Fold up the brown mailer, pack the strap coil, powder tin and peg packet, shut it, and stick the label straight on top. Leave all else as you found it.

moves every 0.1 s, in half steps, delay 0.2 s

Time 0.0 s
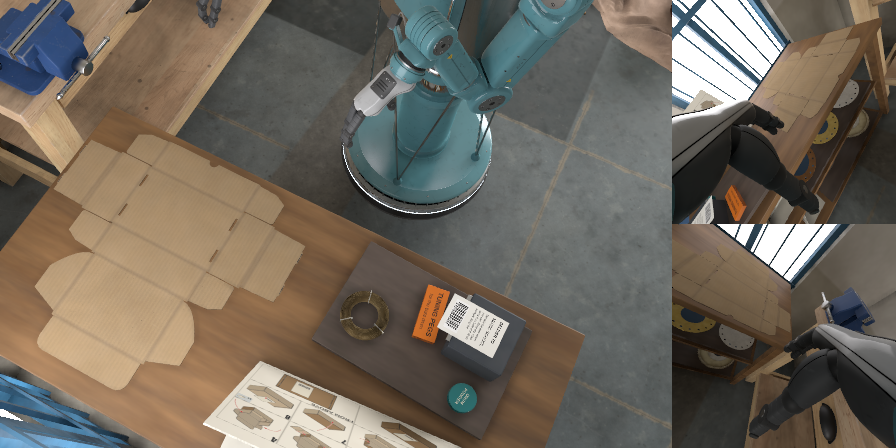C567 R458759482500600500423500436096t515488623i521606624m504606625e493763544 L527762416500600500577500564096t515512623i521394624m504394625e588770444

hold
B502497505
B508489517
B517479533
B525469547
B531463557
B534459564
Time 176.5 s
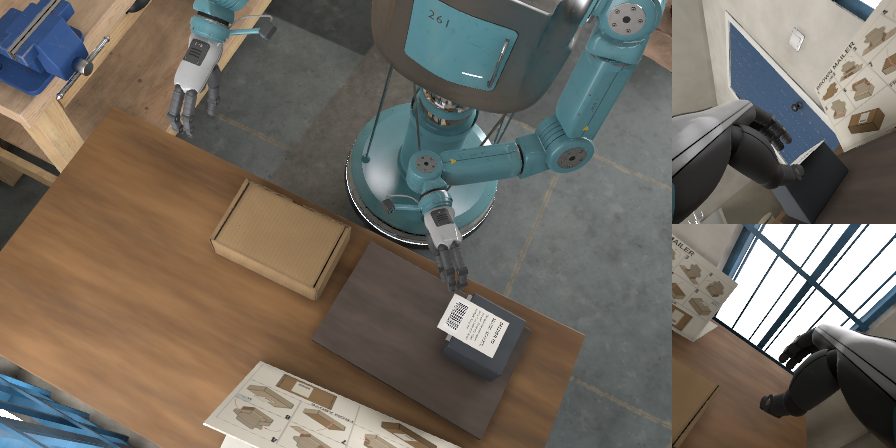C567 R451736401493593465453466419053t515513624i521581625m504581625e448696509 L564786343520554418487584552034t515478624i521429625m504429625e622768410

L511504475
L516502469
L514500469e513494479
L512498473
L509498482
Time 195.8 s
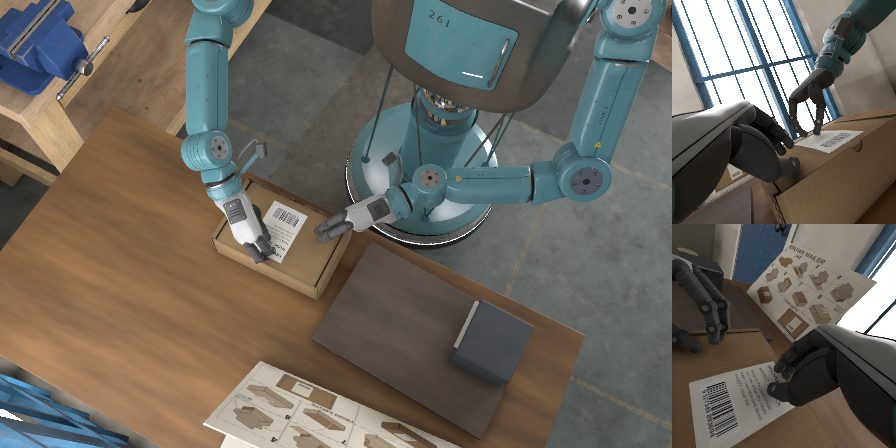C567 R478788363534594492519485403016t514531625i521562625m504563625e458724457 L506788370426566486549567556014t516466624i521438625m504438625e624758389

R520478533t503501499 Lt498506502
R524498541e480482535 Lt498507501
R520514537 Lt498508501
R513530523
R506538508 Lt498508502
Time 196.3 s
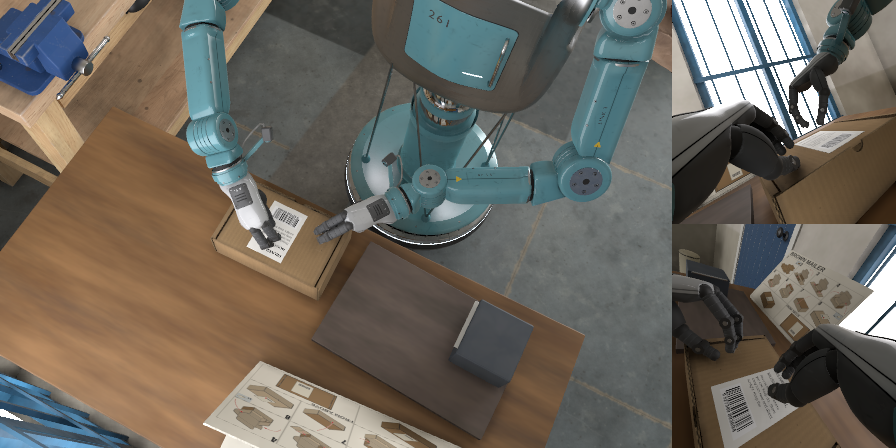C567 R482783370533594492519485403016t514531624i521562625m504563625e453719465 L506788370426566486549567556013t516466624i521438625m504438625e624758389

R500526500 Lt498509502
hold
Lt497510502
hold
R500502500 Lt497511501
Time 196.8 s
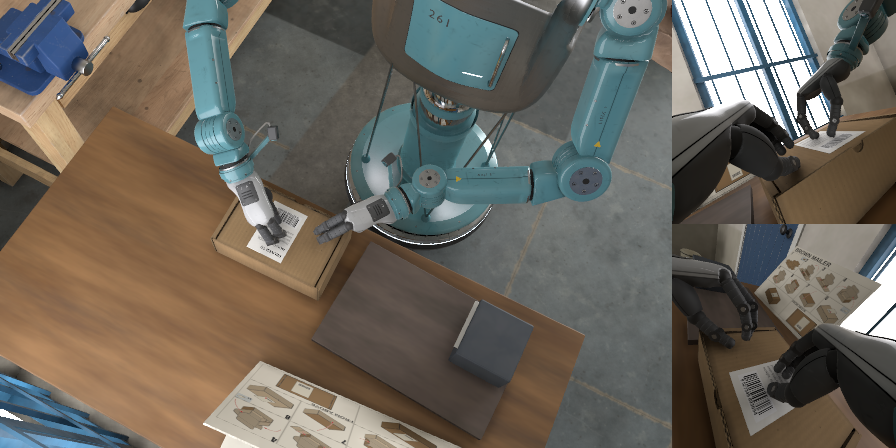C567 R483789372534594492519485403016t516531624i521562625m504563625e454722465 L506788370426566486549567556013t516466624i521438625m504438625e624758389

R500486498t499500501
R502470502 Lt497512501
R507466514
R514478531 Lt497512502
R520498537
R520516537e491492521 Lt497512502
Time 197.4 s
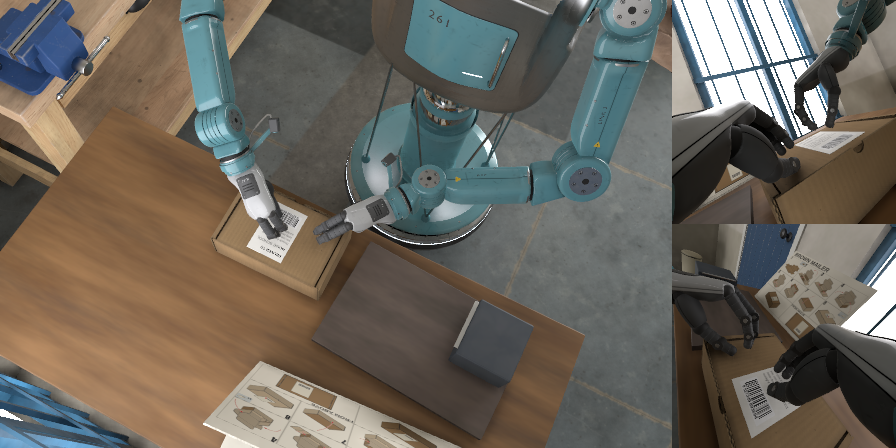C567 R484783376533594492519485403016t515531625i521562625m504563625e452718469 L506788370426566486549567556014t516467624i521438625m504438625e624758389

R511530523
R502534506 Lt497513502
R502526500
hold
Rt500500499
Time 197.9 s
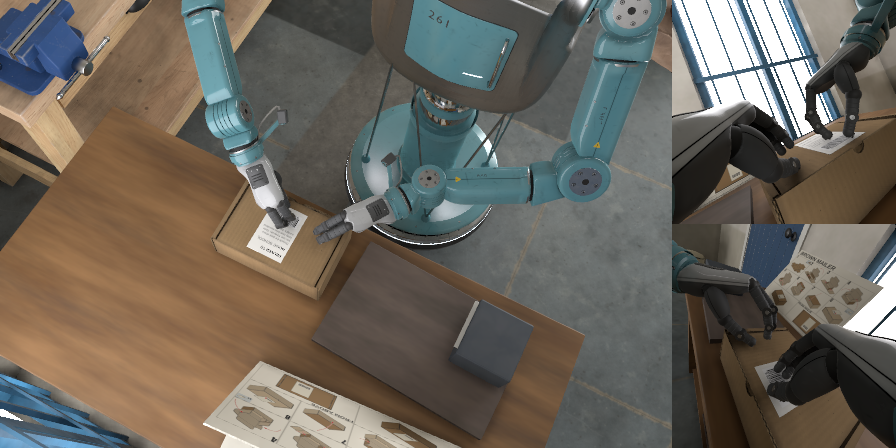C567 R487789381534594492519485403016t515531625i521562625m504563625e451719471 L506788370426566486549567556015t515468624i521438625m504438625e624758389

Lt496513503
R500502498t500497499i500502500m500502500 Lt496518502i500496501m500496500
R500486498t500491500i500508500m500507500 Lt497525501i500490501m500490500
R500466498t500483500i500513500m500513500 L502506502t497533499i500485500m500486500
R498456500t500485500i500515500m500514500 L502498502t497537498i500487500m500487500
R494454504t500491500i500510500 L502488504t497536498
R473450516 L502482504t497532497
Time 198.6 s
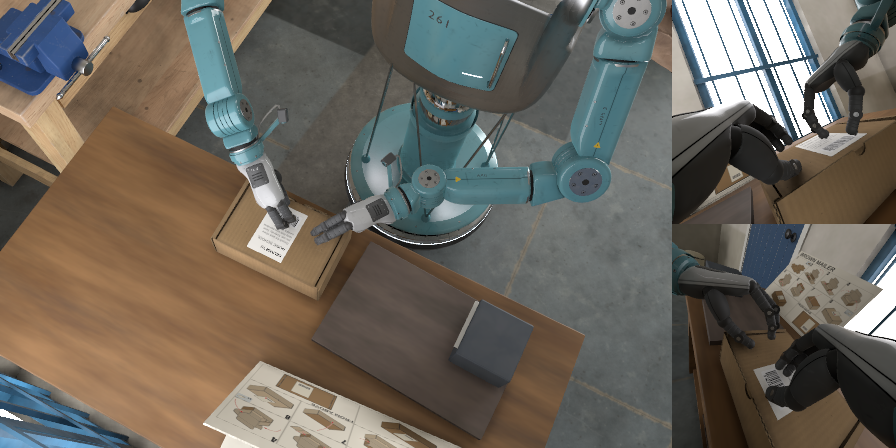C567 R487784381534594492519485403038t515520624i521572625m504572625e450716472 L505787370426565486549567556035t516476624i521426626m504426625e624757388

R450446529 L504480506t499525497
R433448542500498500500 L511474521t498518497
R425450546e491474556 L518466535t499509498e519490489
R427454546e493474550 L523468545t499501499e520492493
R434458540 L523472547t500484503
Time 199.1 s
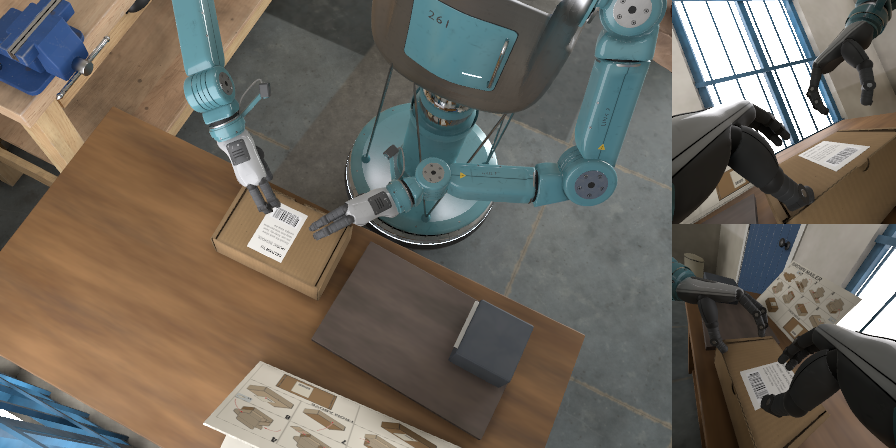C567 R475771388533594492520485403050t515514624i521579625m504579625e447709484 L507780373426566487550566556073t514508622i521421626m504420625e627755385

R448470531 L520482539t501481503
R465480522 L513488525t501484502
R481492511 L505494510t502489500
Lt501494500
hold
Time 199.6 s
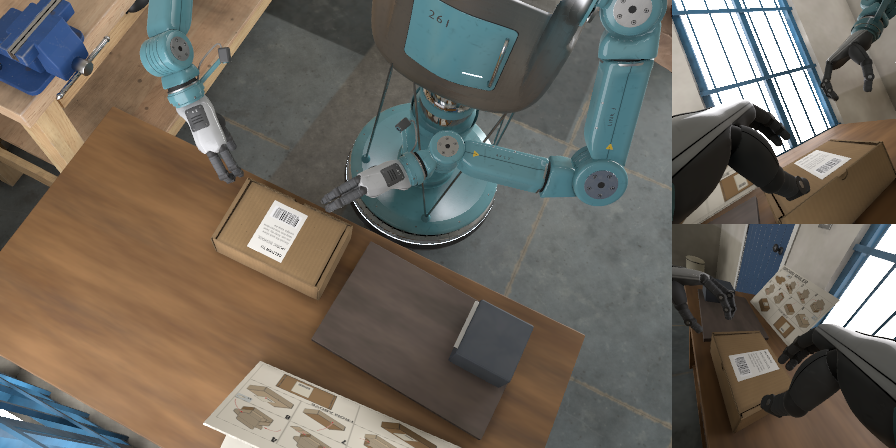C567 R461762396534594492520485403050t515514624i521579625m504579625e446706492 L512774382426566486549567556055t514491624i521421626m504420625e631755385

hold
hold
hold
hold
hold
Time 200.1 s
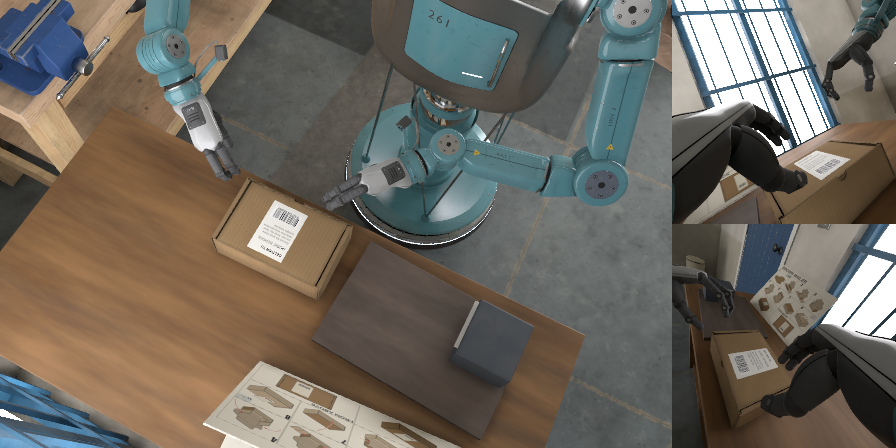C567 R461762397534594492520485403050t515514624i521579625m504579625e446706492 L512774382426566486549567556051t515486624i521421626m504420625e631755385

hold
hold
hold
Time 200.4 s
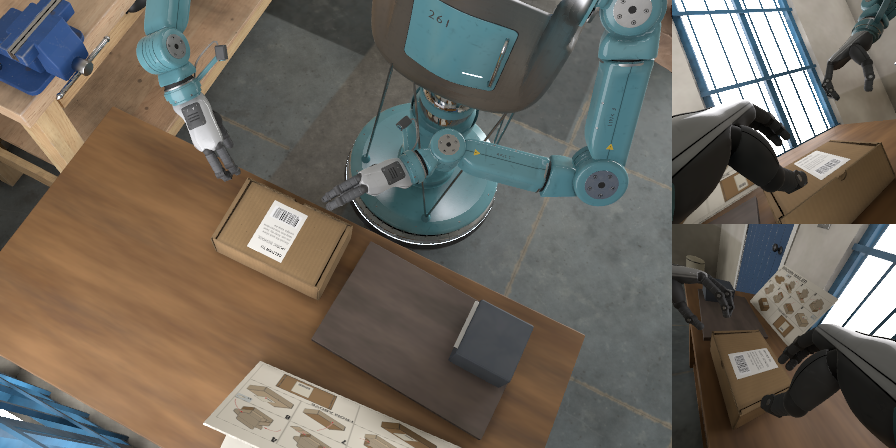C567 R461762396534594492520485403050t515514624i521579625m504579625e446706492 L512774382426566486549567556051t515486624i521421626m504420625e631755385

hold
hold
hold
hold
hold
hold
hold
hold
hold
hold
hold
hold
hold
hold
hold
hold
hold
hold
hold
hold
hold
hold
hold
hold
hold
hold
hold
hold
hold
hold
hold
hold
hold
hold
R500498500
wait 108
done
